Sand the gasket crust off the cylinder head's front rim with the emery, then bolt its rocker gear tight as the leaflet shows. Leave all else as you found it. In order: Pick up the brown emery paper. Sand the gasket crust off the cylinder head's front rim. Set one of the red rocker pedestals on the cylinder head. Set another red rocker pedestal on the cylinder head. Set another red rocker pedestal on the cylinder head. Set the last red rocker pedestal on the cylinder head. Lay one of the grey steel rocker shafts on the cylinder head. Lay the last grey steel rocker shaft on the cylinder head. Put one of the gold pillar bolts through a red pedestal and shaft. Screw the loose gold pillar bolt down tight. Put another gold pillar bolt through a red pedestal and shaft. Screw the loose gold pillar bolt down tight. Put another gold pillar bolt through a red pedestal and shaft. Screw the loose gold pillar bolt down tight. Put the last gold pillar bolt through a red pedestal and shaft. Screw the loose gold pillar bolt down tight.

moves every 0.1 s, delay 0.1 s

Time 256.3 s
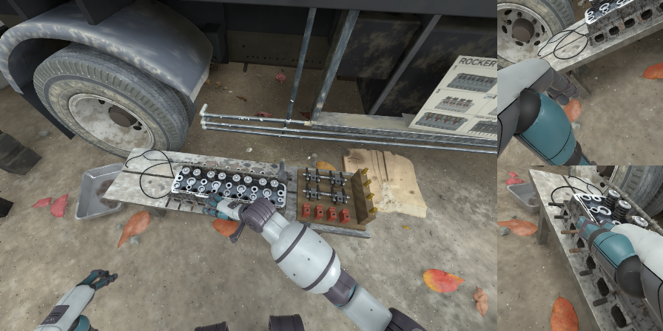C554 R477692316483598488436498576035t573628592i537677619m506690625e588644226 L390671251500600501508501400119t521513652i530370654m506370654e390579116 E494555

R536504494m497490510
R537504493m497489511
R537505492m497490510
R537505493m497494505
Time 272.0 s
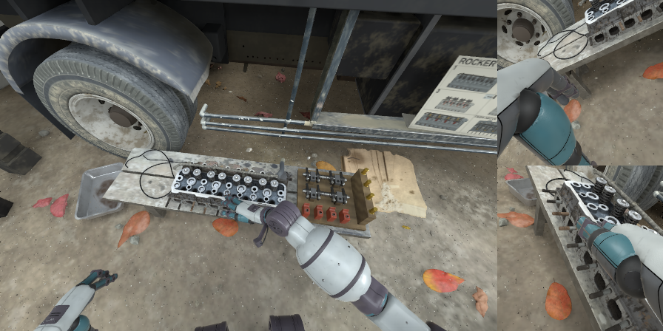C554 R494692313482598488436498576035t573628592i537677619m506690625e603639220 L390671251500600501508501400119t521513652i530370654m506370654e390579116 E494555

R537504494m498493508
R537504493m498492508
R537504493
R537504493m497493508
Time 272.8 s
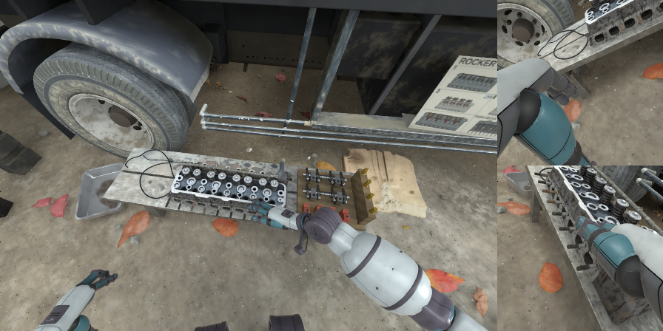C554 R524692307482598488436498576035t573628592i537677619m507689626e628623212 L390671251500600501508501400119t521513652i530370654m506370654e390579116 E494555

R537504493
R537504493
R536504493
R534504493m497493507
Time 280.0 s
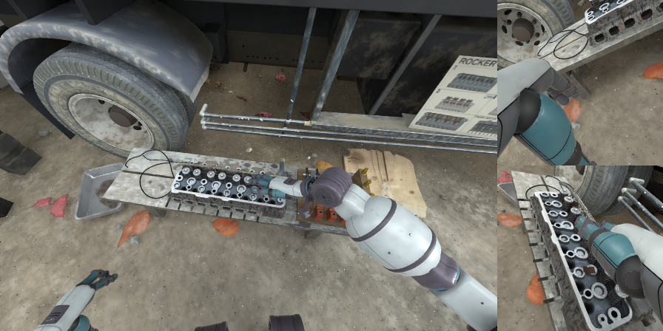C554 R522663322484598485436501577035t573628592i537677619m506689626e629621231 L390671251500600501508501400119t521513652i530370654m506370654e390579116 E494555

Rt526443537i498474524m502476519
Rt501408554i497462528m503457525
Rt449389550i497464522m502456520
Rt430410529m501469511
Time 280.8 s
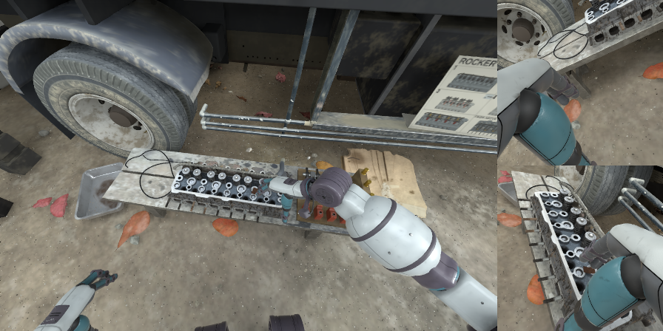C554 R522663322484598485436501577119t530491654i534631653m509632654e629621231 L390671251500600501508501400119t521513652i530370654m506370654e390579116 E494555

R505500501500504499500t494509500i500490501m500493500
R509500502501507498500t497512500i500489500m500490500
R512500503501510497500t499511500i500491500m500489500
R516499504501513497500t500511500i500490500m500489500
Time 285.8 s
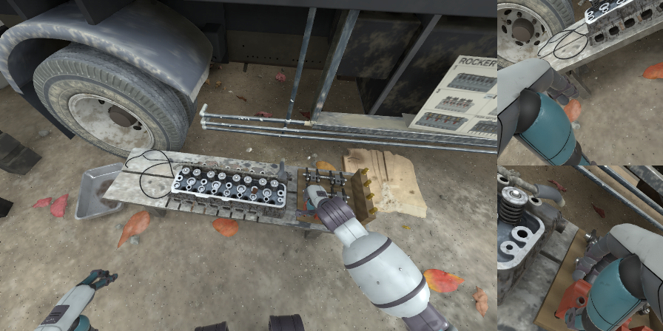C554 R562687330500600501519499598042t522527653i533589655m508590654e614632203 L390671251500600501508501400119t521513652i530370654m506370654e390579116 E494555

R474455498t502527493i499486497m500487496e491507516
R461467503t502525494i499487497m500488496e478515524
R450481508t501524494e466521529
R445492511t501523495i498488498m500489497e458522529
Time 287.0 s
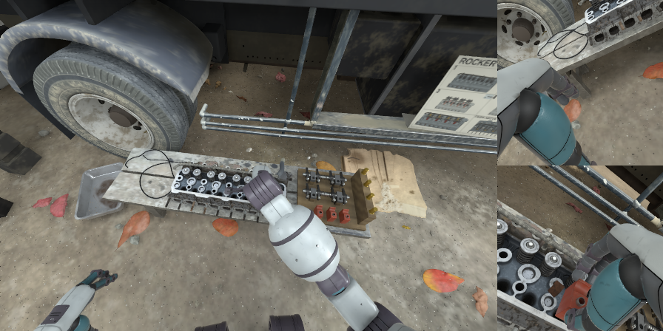C554 R506667341501600500519500598043t522526653i534589655m508590654e574648231 L390671251500600501508501400119t521513652i530370654m506370654e390579116 E494555

R446498512e487491552
R446499512e478491545
R445498512e466494533
R446498512e457496524
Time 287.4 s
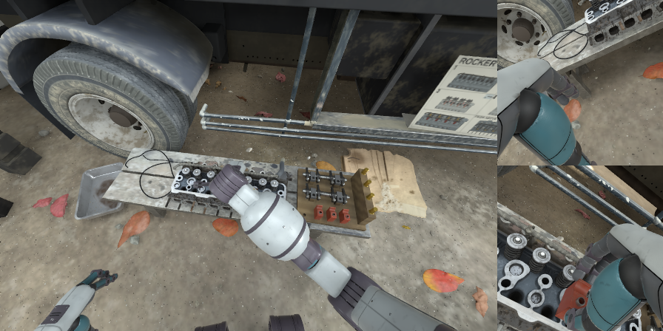C554 R483667346500600500519500598043t521526653i533589655m508590654e566645252 L390671251500600501508501400119t521513652i530370654m506370654e390579116 E494555

R446498512e454495519
R445499512e453493517
R445498512e455490519
R445498511e466484532
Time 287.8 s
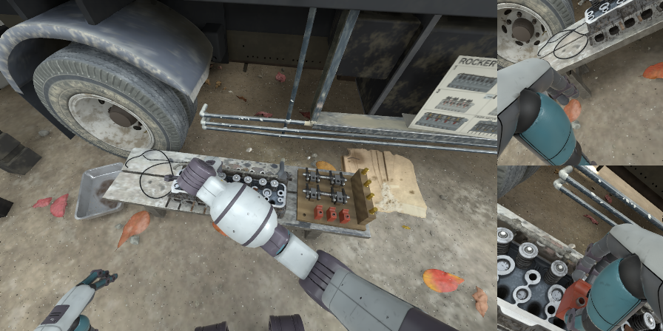C554 R460667352500600500519500598043t521526653i533589655m508590654e547642261 L390671251500600501508501400119t521513652i530370654m506370654e390579116 E494555

R450499511e477478542
R457503509e484476542
R466505506e488479534
R476505504e493483526
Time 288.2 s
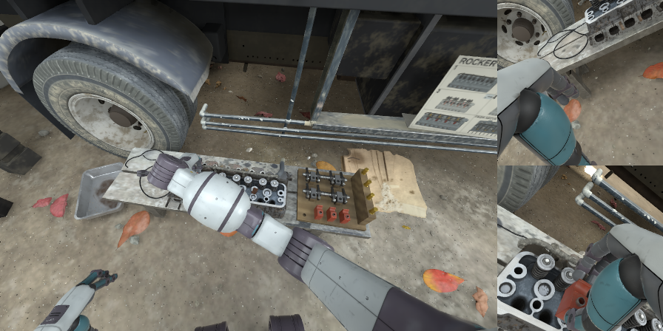C554 R439668357501600500519500598043t521526653i533589655m508590654e535634276 L390671251500600501508501400119t521513652i530370654m506370654e390579116 E494555

R486504503e497488517
hold
hold
hold
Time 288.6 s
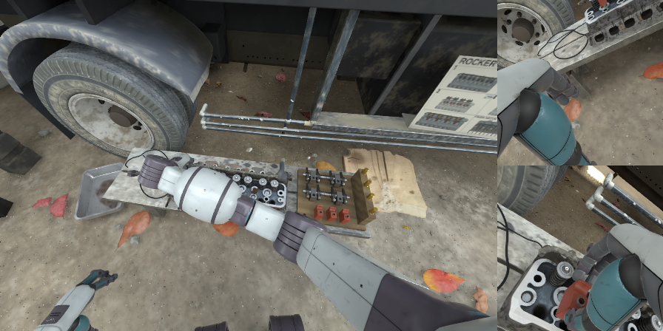C554 R432670358500600500519500598043t521526653i533589655m508590654e533628284 L390671251500600501508501400119t521513652i530370654m506370654e390579116 E494555

hold
R499499500500499500500
R498501501500497500500e504496506
R497503502500497500500e505494510
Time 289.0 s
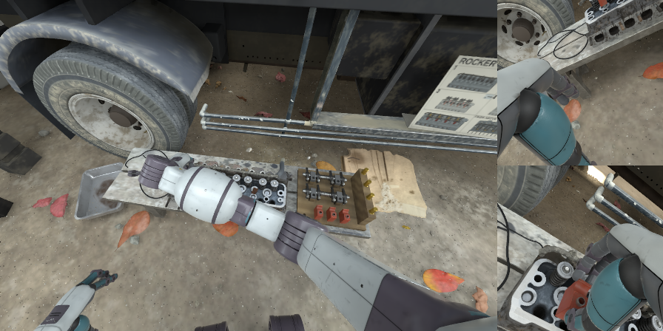C554 R432670358500600500518500598043t521526653i533589655m508590654e533629284 L390671251500600501508501400119t521513652i530370654m506370654e390579116 E494555

R499504502500498500500e506494510
R500504500e504496508
R500503500e503498504
R500504500e501500501
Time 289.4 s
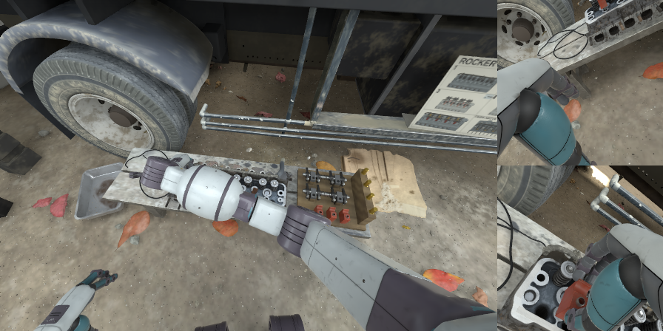C554 R431673359500600500515500599043t521526653i533589655m508590654e535626288 L390671251500600501508501400119t521513652i530370654m506370654e390579116 E494555

R500504500
R500504500
R500504500
R500504499
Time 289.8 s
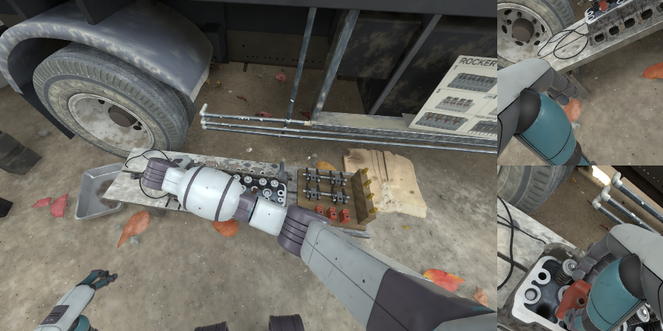C554 R431675359500600500515500599043t521526653i533589655m508590654e535626288 L390671251500600501508501400119t521513652i530370654m506370654e390579116 E494555

R500504500
R500503500
R500502500
hold
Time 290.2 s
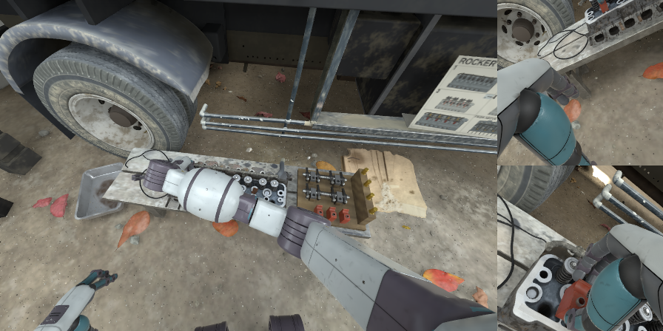C554 R431676359500600501515500599043t521526653i533589655m508589654e535627287 L390671251500600501508501400119t521513652i530370654m506370654e390579116 E494555

R500499500500500500500
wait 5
Rt501526493m500488496
R500501500t500513498i499494499m500494499
Rt500499500i500501500m500499500
Rm500501500
Ri500501500
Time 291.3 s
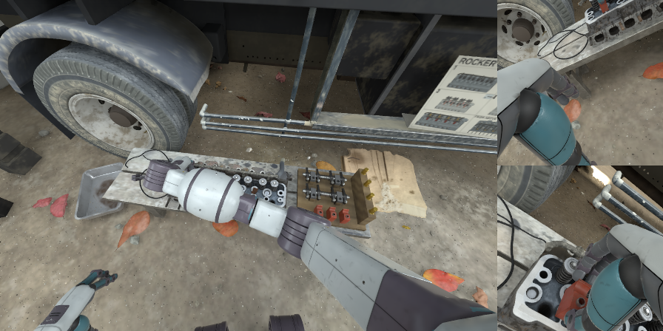C554 R431676359500600501515499599045t521524653i533590655m508590655e535627287 L390671251500600501508501400119t521513652i530370654m506370654e390579116 E494555

R500501500t501500500i500502500m500501500
Rt500499500i500503500m500502500
Rt500495500i500507500m500506500
Rt500493500i500510500m500509500
Rt500495500i500511500m501510500
Rt500499500i501511500
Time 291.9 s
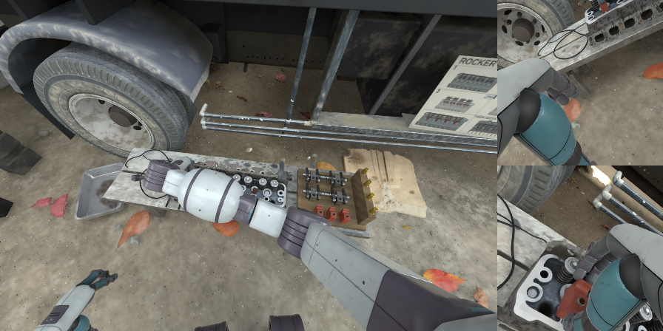C554 R431676358500600501515499599055t521518653i533592654m508595654e535627287 L390671251500600501508501400119t521513652i530370654m506370654e390579116 E494555

Ri501510501m501507501
Ri502510501
R501496503t500497500i502514501m500508501
R501488503t500497500i502515501
R509482501i501511500
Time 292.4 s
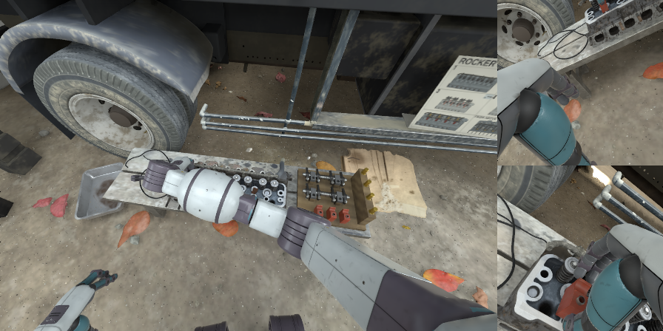C554 R431675358500600501515499599061t521518653i533598654m510601654e535627287 L390671251500600501508501400119t521513652i530370654m506370654e390579117 E494555

R521481496i500496500m500497500
R536486492i499492500m500495500e534505499
R546493490e544507495
R553499489499501500500e550508492
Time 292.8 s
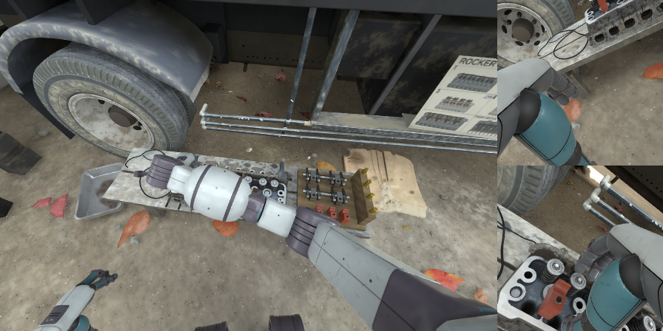C554 R439668357500600501515499599067t521516653i534604655m509603655e543628287 L390671251500600501508501400119t521513652i530370654m506370654e390579116 E494555

R554501489m500499500e551507489
R554501489e551505488
R555501488e551503486
R555501488e551500485
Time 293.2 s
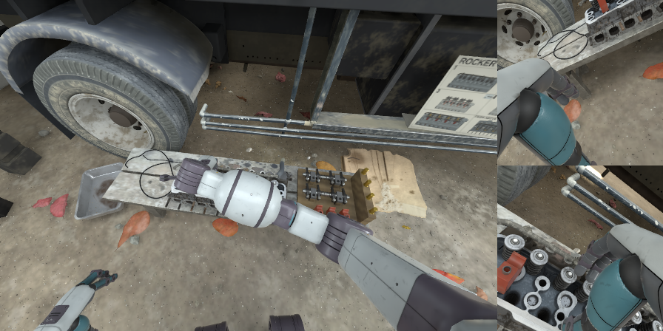C554 R461668352499600501516499599065t521515653i534601655m509601655e564631282 L390671251500600501508501400119t521513652i530370654m506370654e390579116 E494555

R555500488499501499500e550497485
R554500489e550495484
R554501489e550493482
R554500489e551491481
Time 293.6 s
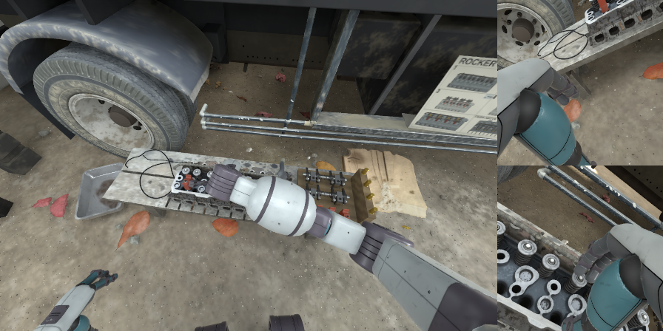C554 R484668346500600500517500599065t521515653i534600655m509601655e586630275 L390671251500600501508501400119t521513652i530370654m506370654e390579116 E494555

R554500488e551488480
R554500489e550485480
R554500489e550481479
R554500489e550478478
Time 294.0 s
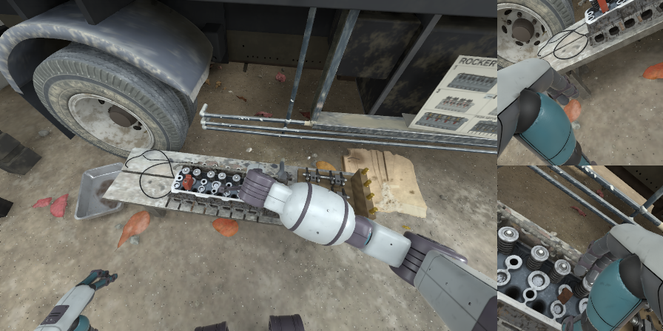C554 R507667341500600500517500599065t521515653i534600655m509601655e608625266 L390671251500600501508501400119t521513652i530370654m506370654e390579116 E494555

R554500489500501500500e549475477
R554500488e548472477
R554500488e547468477
R554500489e545464477
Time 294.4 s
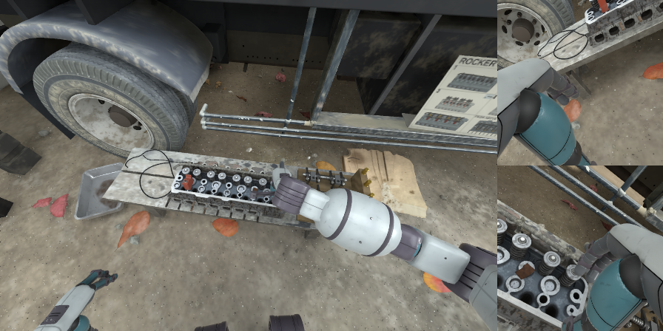C554 R529668336500600500518500598065t521515653i534600655m509601655e628615256 L390671251500600501508501400119t521513652i530370654m506370654e390579116 E494555

R554500489e543460477
R554501489e541458477
R554503489499501499500e539455479
R551511491
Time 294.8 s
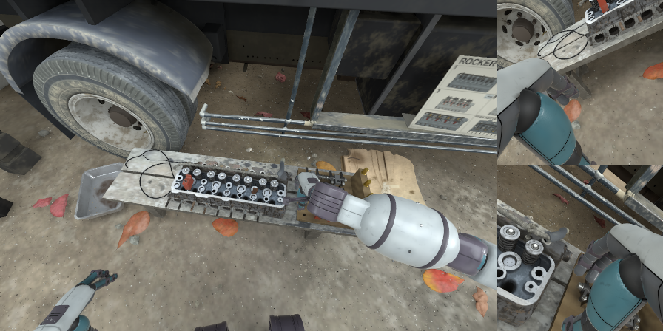C554 R552668331500600500518500598065t521515653i534600655m509601655e647599246 L390671251500600501508501400119t521513652i530370654m506370654e390579116 E494555

R546523495
R536532497
R527534500
R518529501
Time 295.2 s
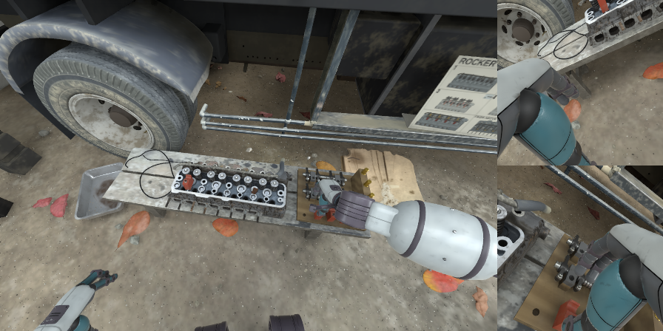C554 R571676328501600499519501598065t521515653i534600655m509601655e656586239 L390671251500600501508501400119t521513652i530370654m506370654e390579116 E494555

R512521501
R507512500
R502505500
R500501500501500500500
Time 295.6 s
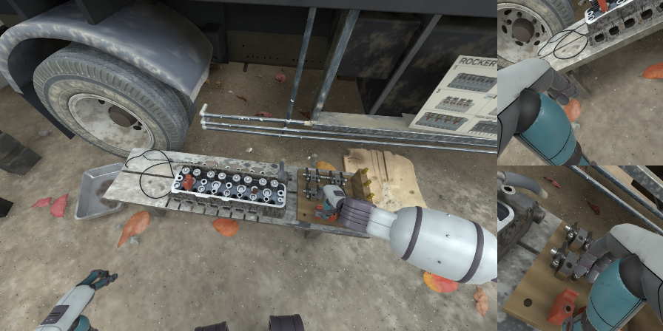C554 R576685328500600499519501598065t521515653i534600655m509601655e656587236 L390671251500600501508501400119t521513652i530370654m506370654e390579116 E494555

hold
hold
R500501500m500499500
R501506500t500503500i500497500m500497500e499501502
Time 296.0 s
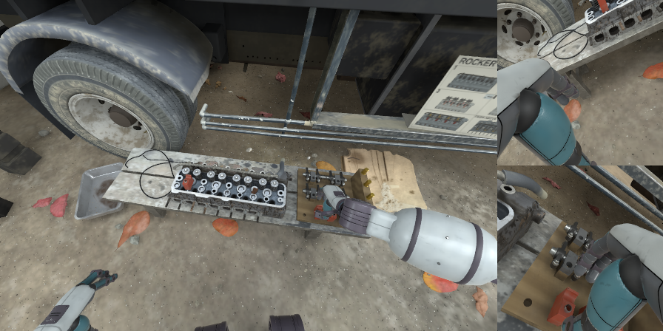C554 R576686328500600500519500598065t521515653i534600655m509601655e656587236 L390671251500600501508501400119t521513652i530370654m506370654e390579116 E494555

R501512500t501507499m500496499e498504502
R500518500t500501500i500499500m500498500
R500521500t500502500i500498500m500498500
R501518500t500499500m499500500
